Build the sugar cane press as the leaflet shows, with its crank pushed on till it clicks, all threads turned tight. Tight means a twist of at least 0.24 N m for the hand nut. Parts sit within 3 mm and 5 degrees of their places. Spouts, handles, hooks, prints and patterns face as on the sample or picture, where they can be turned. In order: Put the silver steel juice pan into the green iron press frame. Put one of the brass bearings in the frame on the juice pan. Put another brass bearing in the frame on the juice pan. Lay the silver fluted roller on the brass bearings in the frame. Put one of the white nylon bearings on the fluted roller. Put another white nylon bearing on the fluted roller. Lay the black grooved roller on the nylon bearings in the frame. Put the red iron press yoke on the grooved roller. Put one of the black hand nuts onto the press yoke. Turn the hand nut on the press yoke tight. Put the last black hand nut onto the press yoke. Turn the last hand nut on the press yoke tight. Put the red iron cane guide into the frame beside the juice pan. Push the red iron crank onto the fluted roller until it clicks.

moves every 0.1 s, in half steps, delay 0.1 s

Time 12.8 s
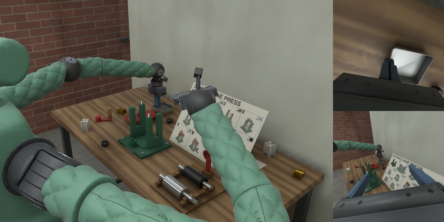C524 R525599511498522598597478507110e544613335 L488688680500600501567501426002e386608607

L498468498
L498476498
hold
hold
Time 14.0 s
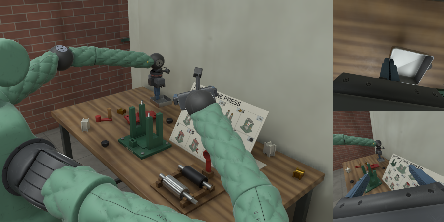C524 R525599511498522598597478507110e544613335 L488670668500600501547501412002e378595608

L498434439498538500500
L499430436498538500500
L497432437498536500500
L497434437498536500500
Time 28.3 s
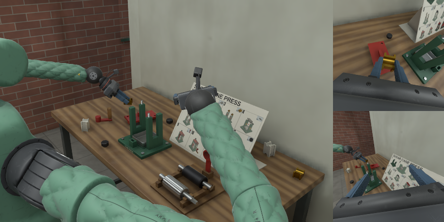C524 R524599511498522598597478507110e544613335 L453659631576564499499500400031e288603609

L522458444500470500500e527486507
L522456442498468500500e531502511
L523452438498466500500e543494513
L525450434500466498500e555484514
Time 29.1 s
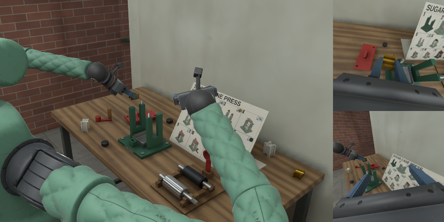C524 R525599511498522598597478507110e544613335 L464640604567565536547500412031e304592612

L512482459500478500500e566480507
L507500473500486500500
L502516486498494500500
L499522494
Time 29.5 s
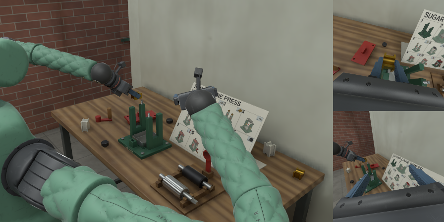C524 R525600511498522598597478507110e545614336 L468637594560565547561500421031e317587613

L496522498500498498500
L496518500
L498512500
L498506500
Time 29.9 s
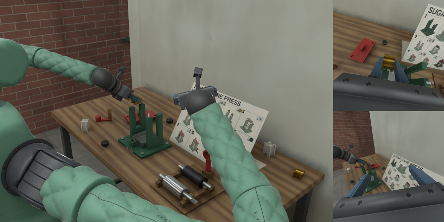C524 R524599511498522598597478507110e545613336 L468642593560564548563500422031e319590614

hold
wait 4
L496496500
hold
hold
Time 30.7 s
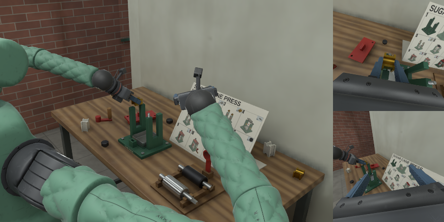C524 R525599511498522598597478507110e545613335 L468643594560564548562500422031e319591614

hold
L496498500
L494502497502502502500
L496506498
L496506500
L496508500e510506501
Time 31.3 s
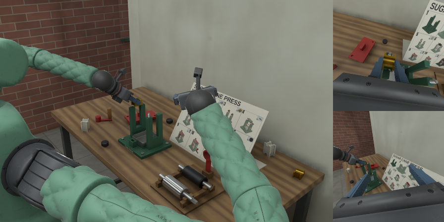C524 R525599511498522598597478507110e545613335 L468644593560565548562501421031e319592614

L496508500e510506501
L498506500e506504503
L496506500
L496502500
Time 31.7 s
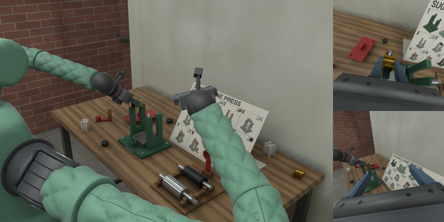C524 R525599511498522598597478507110e545613335 L468647593560565548562501421031e319592614

hold
hold
L496502500
L496510500
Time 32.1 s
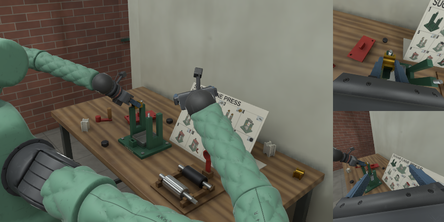C524 R525599511498522598597478507110e545614336 L468647593560565547562501421031e319592614

L496524500
L496536500
L496544500e513528505
L496546500500500498500e516526504
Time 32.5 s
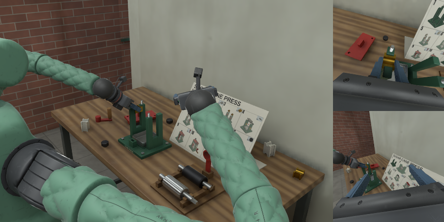C524 R525599511498522598597478507110e545614336 L468654593560565547562501421031e320596615

L496548500e516528504
L496548500e512530505
L496546500
L498540500500498500500
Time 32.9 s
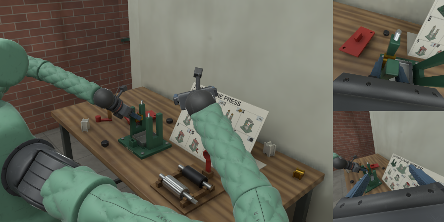C524 R525599511498522598597478507110e545614336 L468665593560564547562500421031e321602616

L498530500
L496522500
L496512500
L496504500
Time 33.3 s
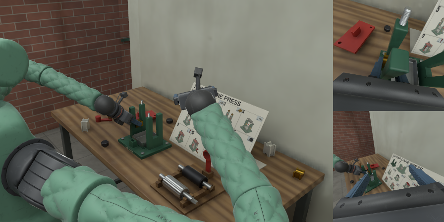C524 R525599511498522598597478507110e545614336 L468672593560564548562500422031e322607617

hold
hold
L498498500500500500511
hold
hold
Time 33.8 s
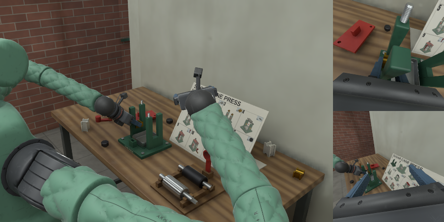C524 R525599511498522598597478507110e545614336 L468673593560564548562500422035e322608617

hold
hold
hold
R507504493498502500480 L490490495e500494500
R522514484498506502460 L483482490e492488499
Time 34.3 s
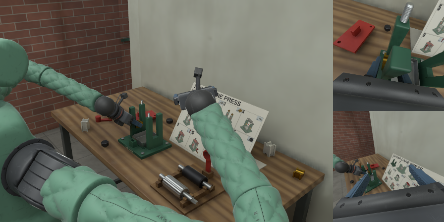C524 R525600511498522598597478507110e545614336 L468673593560565548562500422042e323608617

R539528472496510504500 L474472479e486486498
R554538464492514503460 L463464472e480486496
R569546459490518503472 L453454473e464480494
R581556460489520505500 L442454478498498500508e457478489
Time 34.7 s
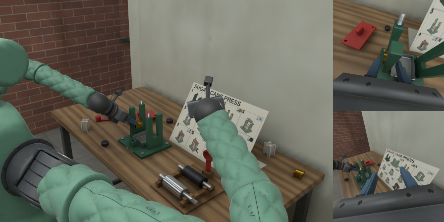C524 R536607504506526596598481499053e537600327 L461666589560564548562500422042e318604616

R584556467489520505500 L433458489496496504500
R589560473487520507500 L423460502495496506500
R590560486489520507500 L415464519495494506500e408486476
R587558497489520507500 L414470537493492507500e409488470
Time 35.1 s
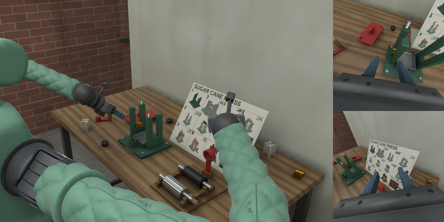C524 R555621497519535592598485486052e531592321 L446657588557567548564500424050e303600613

R588558507489522509500 L426472554493492507500e413492470
R591558514491522509500 L440472570493492507500e429494472
R590556522491520509500 L459476584491492507500e452496479
R590556526491520509500 L474476594491492507500e473496487
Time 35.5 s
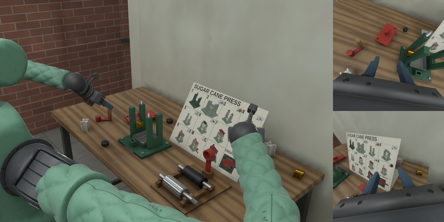C524 R576634499530542585595490472052e537600326 L431651601550572547569500427050e284598606

R586554527493520509500 L484480597493492507500e490494495
R586552527493520507500 L488480597495492506500e502492498
R586552527491520507500 L489480597493492505500
R586552527491520509500 L489480597493492505500
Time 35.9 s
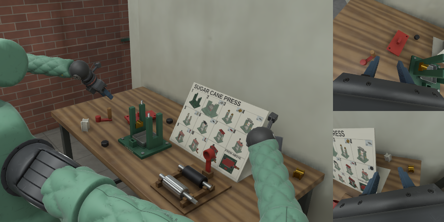C524 R596647505538550578591495459052e546618337 L429647623544577546573499432050e279596604

R584550527493520507500 L492480590495492506500
R584550527493520507500 L492484576495494506500e521488508
R586552527491520509500 L494488556496496504500
R584552525491520507500 L494490536
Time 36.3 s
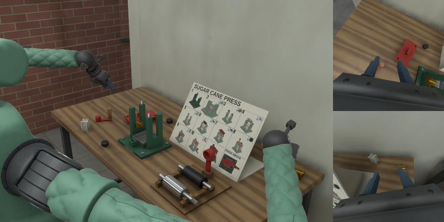C524 R615660511545558568584498446052e552636350 L428644642538581544576499435050e281595604

R572554524493518507500 L494494517500498500500
R562552521495516506500
R543544515496512504500
R525540509498508502500
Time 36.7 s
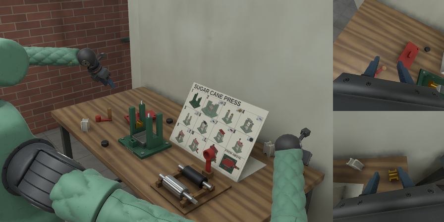C524 R631673515549564559577500436052e555649365 L428644645537582544577499436050e281594605

R512528503
R502516500e502510516
R498504498
hold
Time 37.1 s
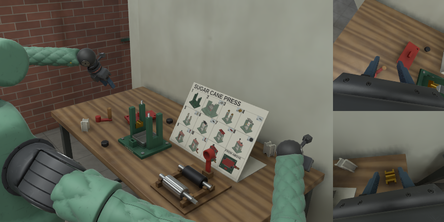C524 R634679516550564558575500434052e556652368 L428643645537582544577499436050e281594605

R498496500
hold
hold
hold
R496492500
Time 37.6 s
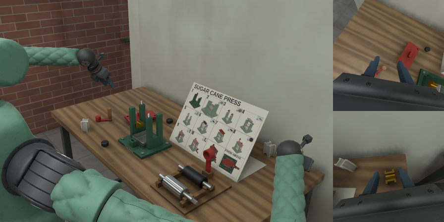C524 R634680516550564558575500434052e556652368 L428644645537582544577499436050e281594605

R494490497
hold
hold
hold
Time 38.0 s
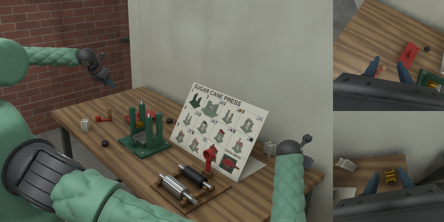C524 R634679516550564558575500434052e556651368 L428644645537582544577499436050e281594605

R498502500
R498512500
R498522500
R498528500
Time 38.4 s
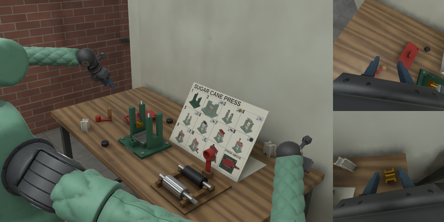C524 R634681516550564558575500434052e555652368 L428644645537582544577499436050e281594605

R498528500
R496524498
R496516498
R498510500498500500500
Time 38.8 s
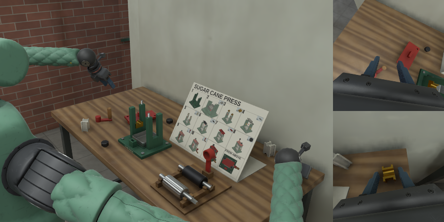C524 R634688516550564558575500434052e555654368 L428644645537582544577499436050e281594605

hold
R496498500
R496496498500500500460
R498496498500500500460
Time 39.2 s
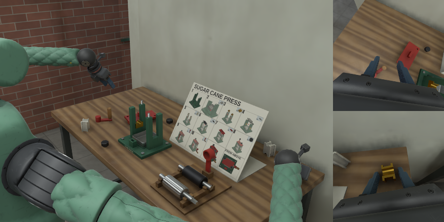C524 R634689516550565557575500434052e555655368 L428644645537582544577499436050e281594605

R498494500500500500460
R496496500500500500460
R496496500500500500470
hold
R498494500
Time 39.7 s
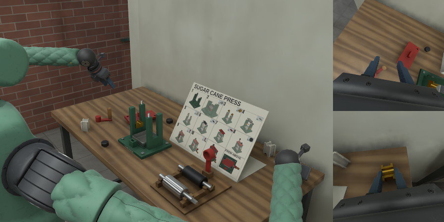C524 R634689516550565557575500434031e555655368 L428644645537582544577499436050e281594605

R498488500
R498480500
R498470500
R496464500
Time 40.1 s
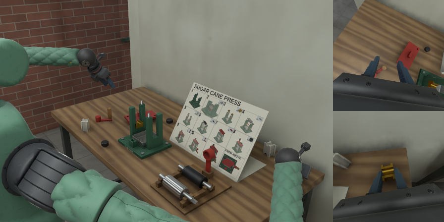C524 R634687516550565557575500434031e555654368 L428644645537582544577499436050e281594605

R496466498
R498472498
hold
hold
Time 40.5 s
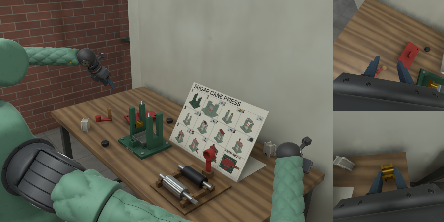C524 R634682516550565557575500434031e555653368 L428644645537582544577499436050e281594605

hold
hold
R485488492502502498500
R471480485
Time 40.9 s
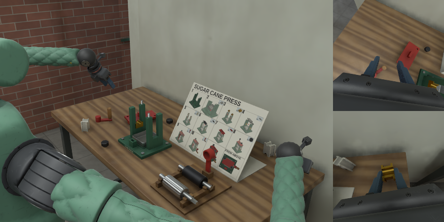C524 R634682516550565557575500434031e555653368 L428644645537582544577499436050e281594605

R452468475
R433460467500502500500
R420454459
R414452457500502500500
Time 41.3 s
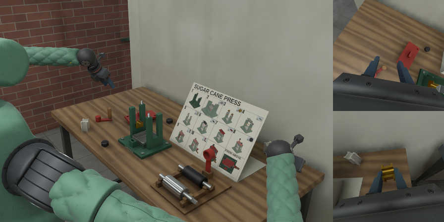C524 R622675510552564557574500433031e554647360 L428643645537582544577499436050e281594605

R410450454500504500500 L498498500
R408450456
R410452462500502502500
R405450468500502502500
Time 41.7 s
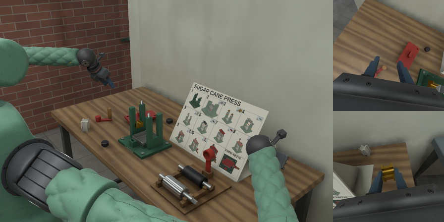C524 R602665501553564556573500431031e550634347 L428643645537582544577499436050e281594605

R404454480500504500500
R402456493
R402460514500504500500e513532528
R402466530e522562555
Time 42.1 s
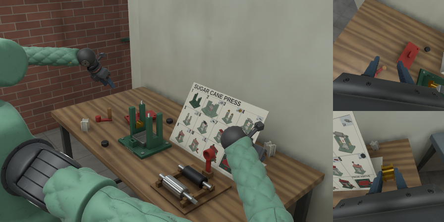C524 R582656498554564554571500429031e548625341 L428643645537582544577499436050e282594605

R407472544500502500500e529580584
R408474554500502500500
R409476561500504500500
R411476565
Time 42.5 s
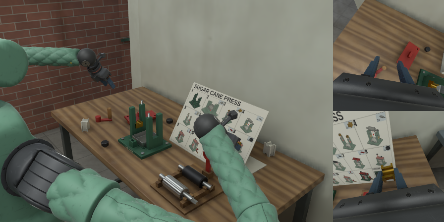C524 R562651508555564553569500428031e553639355 L428644645537582544577499436050e282594605

R410478567500502500500
R411478565500504500500
R415478563e506554646
R413480565502502500500e500542647
